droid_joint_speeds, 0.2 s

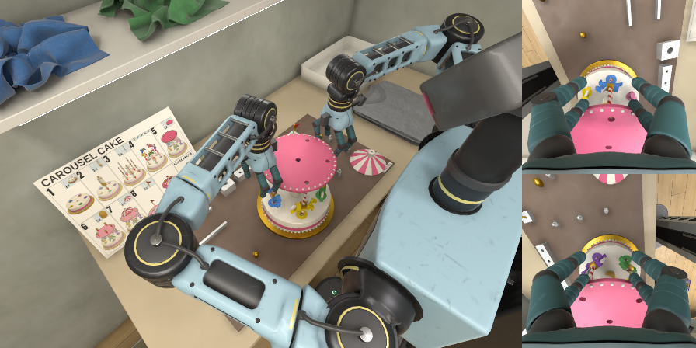R joints 118 65 -107 135 -76 88 85, 342 -205 1082, 0 -1 -100, -95 30 0, 60, tips 18 -38 131, 19 38 131, -19 38 131, -19 -38 131. L joints 98 23 -89 103 -82 94 63, 414 27 1083, 0 1 -100, 95 -30 0, 59, tips 19 38 131, 19 -37 131, -19 -38 131, -19 38 131. Torso joints 760. Base. Camera 108 334 1664, 43 -44 -79, -76 -65 -6

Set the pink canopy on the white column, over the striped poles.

[0.00, 0.00, 0.00, 0.00, 0.00, 0.00, 0.00, 0.46, 0.000, 0.000, 0.000, 0.000, 0.000, 0.000, 0.000, 0.000, 0.000, 0.000, 0.000, 0.000, 0.00, 0.00, 0.00, -0.01, 0.00, 0.00, -0.01, 0.47, 0.000, 0.000, 0.000, 0.000, 0.000, 0.000, 0.000, 0.001, -0.005, 0.000, 0.000, 0.000, 0.000, 0.000, 0.000, 0.00]
